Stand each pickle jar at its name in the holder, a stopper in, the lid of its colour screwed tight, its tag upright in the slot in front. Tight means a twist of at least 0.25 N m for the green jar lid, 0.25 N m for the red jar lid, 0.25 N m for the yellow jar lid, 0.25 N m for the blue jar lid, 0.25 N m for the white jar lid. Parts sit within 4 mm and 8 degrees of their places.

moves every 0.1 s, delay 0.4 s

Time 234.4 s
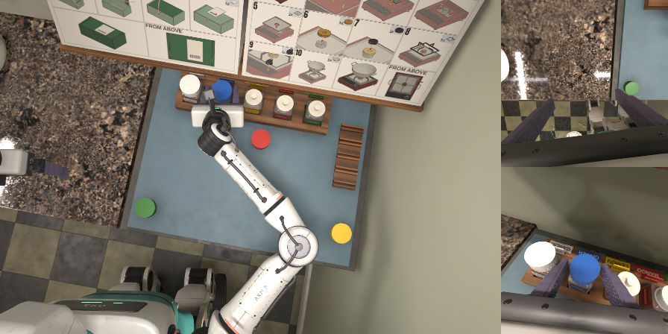C581 R481758345492570571599500512069e531712235 L376721280500600500600500498128e318686243

R497500499501484500500
R499500499500492500500
hold
hold
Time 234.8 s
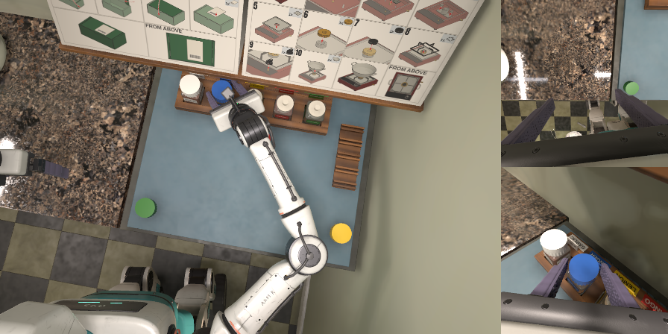C581 R481758345461570560584500554069e532716234 L376721280500600500600500498128e318686243

R499500500500500500460
R500500500500500500460
R500500500500500500460
hold
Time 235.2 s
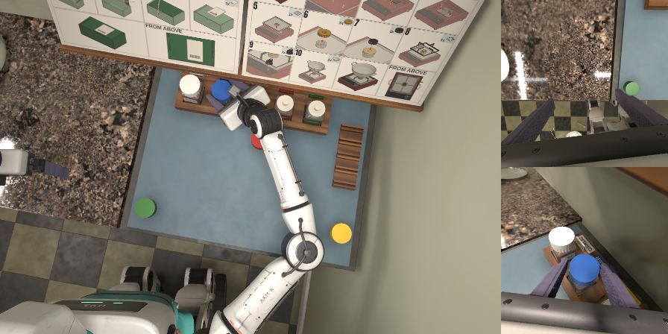C581 R480758345455570556578500563069e532717235 L376721280500600500600500498128e318686243

R500500500500500500460
R500501500500500500490
R500501500500500500490
R500502500500505499490
R501503500500510499500e505492495 Le500500499
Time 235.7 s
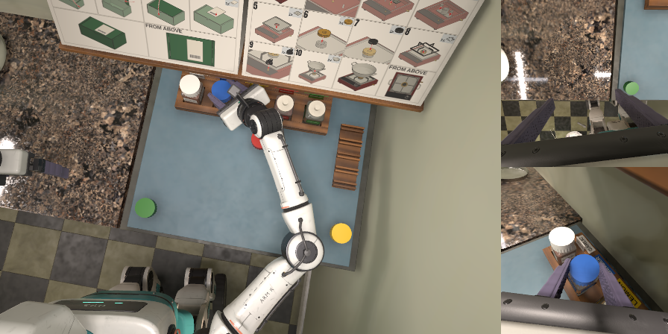C581 R480758345455570556578500563057e531717235 L376721280500600500600500498128e318686243

R502503500500518499500
R502504500500525500500
R502504500499529500500e497496503
R502504500499531500500e489506512
R503504500499533500500e482507518
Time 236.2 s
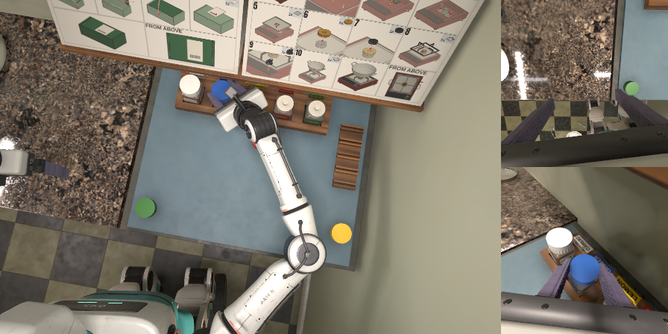C581 R481758345468569565589500545057e533714234 L376721280500600500600500498128e318686243

R503504499499536501500e474501523
R503504499499537501500e465495527
R503504499499538500500
R503504498499537500500
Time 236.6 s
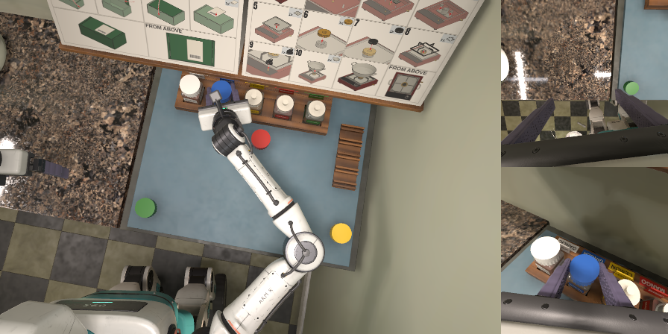C581 R482758346497569572600499505057e529714237 L376721280500600500600500498128e319686243

R503503498500532500500
R502503497500527500500
R501503497500523500500
R501503497500520500500
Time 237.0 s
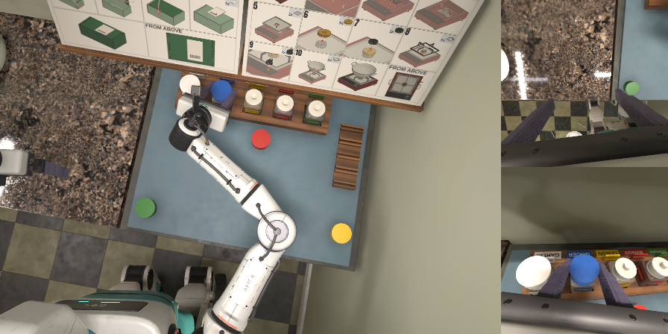C581 R483758345536569562587499450057e511713249 L375721280500600500600500498128e319687243

R501503498500517501500
R501503498500513501500
hold
hold
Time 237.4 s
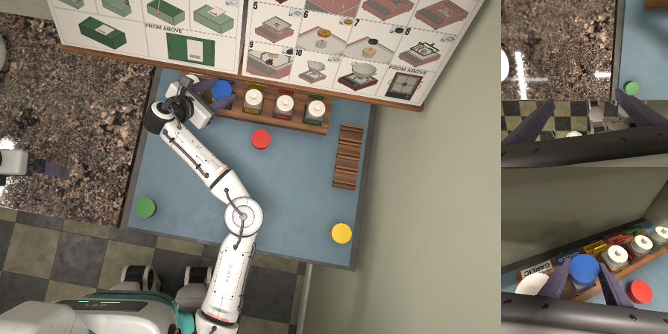C581 R484758345554569548567499426057e496713255 L376721280500600500600500498128e319687243

R500503498500504501514
R500503498500504500512
hold
hold
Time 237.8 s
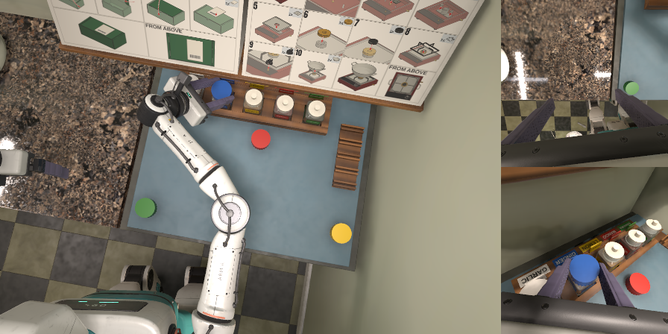C581 R484758345558569544561500421057e491713256 L376721280500600500600500498128e319687243

R500499500
hold
hold
hold
hold
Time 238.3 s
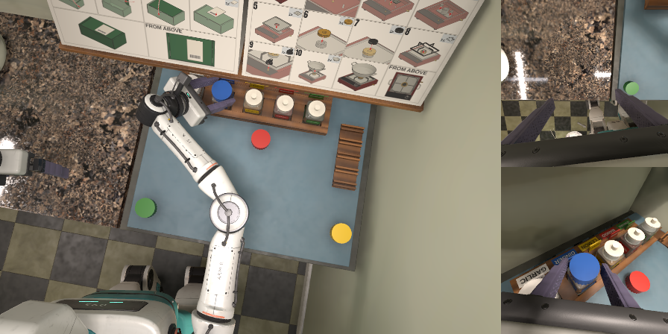C581 R484759344559569542559500419069e490714256 L375721280500600500600500498128e319687243

hold
R498498498
R495494496
R490488493
R486484490e497487500
R482480486500497500500e501485500
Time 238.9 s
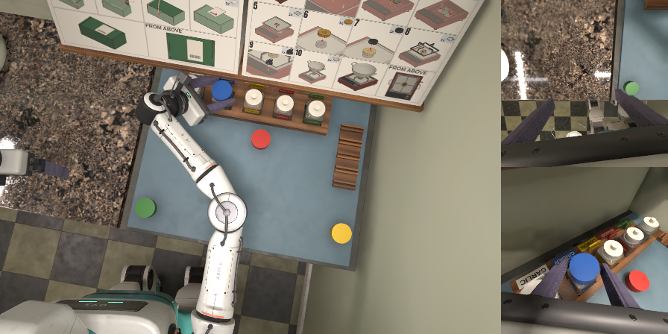C581 R484759344559569542558500419069e490714256 L376721280500600500600500498128e319687243

R479478485500493500500
R479486485499482501500
R479494485499471501500
R479502482500464500500
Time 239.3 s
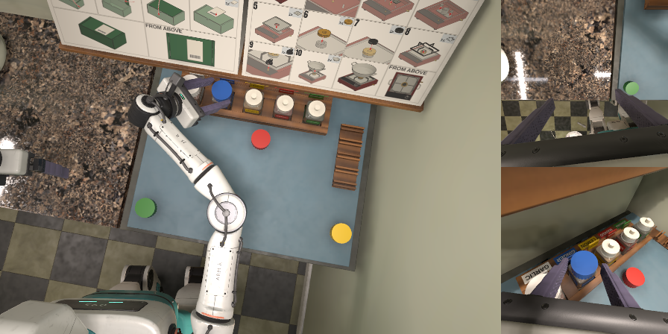C581 R479753341559569543559500419069e490709256 L376721280500600500600500498128e319686243

R477508479500461500500e553504478
R477512476499460500500
R477513472499459500500
R476515468499458501500
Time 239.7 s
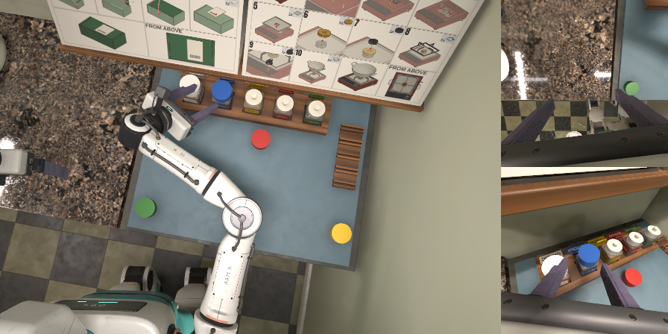C581 R469747334541569559582500443069e507708251 L376721280500600500600500498128e319686243

R476515465499458501500
R476515462499458500500e535508464
R476516459499459500500
R477516458499460501500
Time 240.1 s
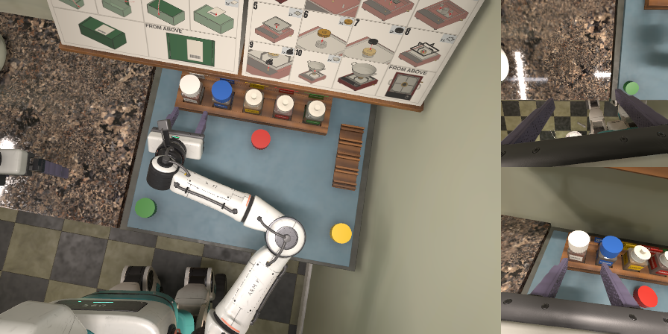C581 R459752322500569572600500500069e528712238 L376721280500600500600500498128e318686243

R479515458500462501500
R481513458500464501500
R482513457500465500500
R481513454500464500500
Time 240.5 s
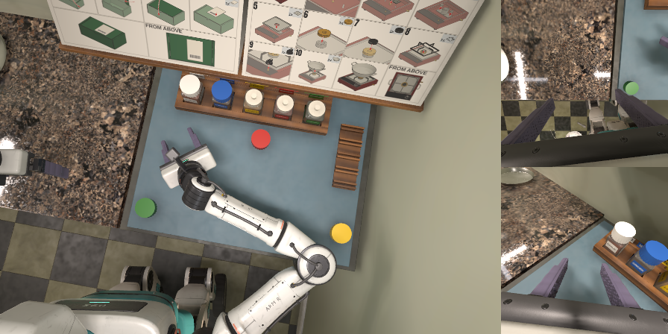C581 R449759305458570558581500559069e541716224 L376721280500600500600500498128e318686243

R481513451499462501500
R483512452499463501500
R487511458500466500500e489509515
R491507470500474500500e490505514
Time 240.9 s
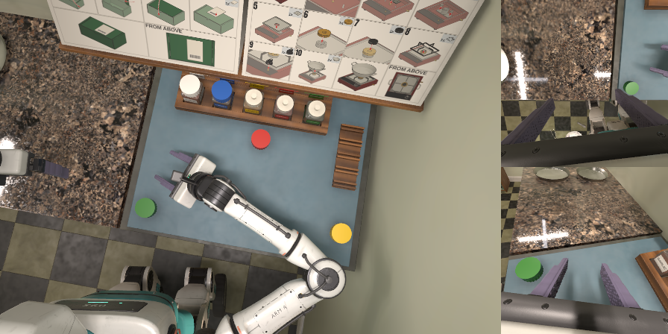C581 R440765286434570528539500592069e543720220 L376721280500600500600500498128e318686243

R495504483500483500500e492502511
R498502492500491500500
hold
hold
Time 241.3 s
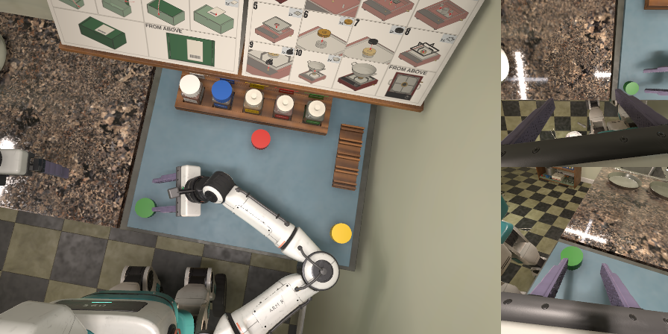C581 R433770266429569490487500599069e539725226 L376721280500600500600500498128e318686243

R498503499
R494507499500501500500
R489512498
R485516496
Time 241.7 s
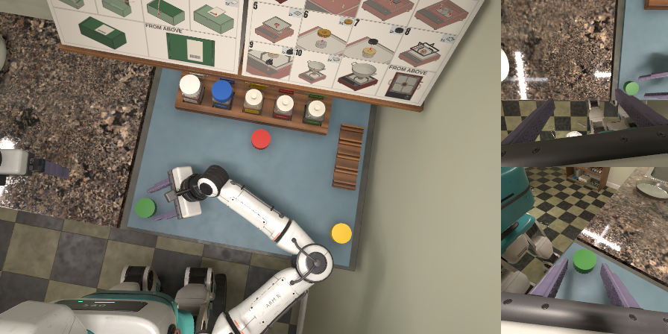C581 R433770263430569482476500597069e538725227 L376721280500600500600500498128e319686243

R483517495
R484516496
R490511498
R495505499
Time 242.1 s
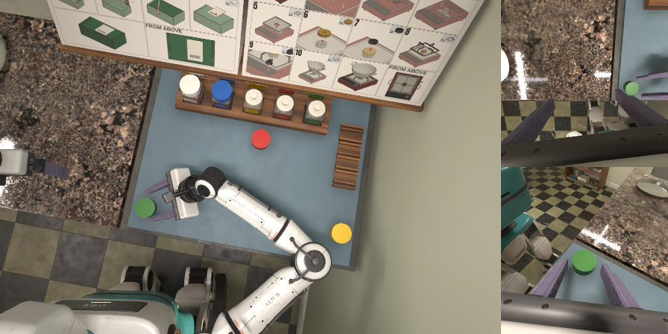C581 R429774262430569483476500597069e536727229 L376721280500600500600500498128e319686243

hold
R500500500
hold
hold
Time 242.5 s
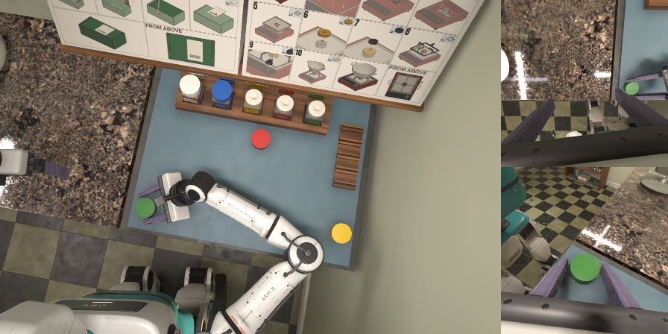C581 R423780261430569483476500597069e534729232 L376721280500600500600500498128e319686243

R500500500500500500460
R500500500500500500460
R500500500500500500460
hold
R500500500500500500460
R500500500500500500490
R500500500500500500490
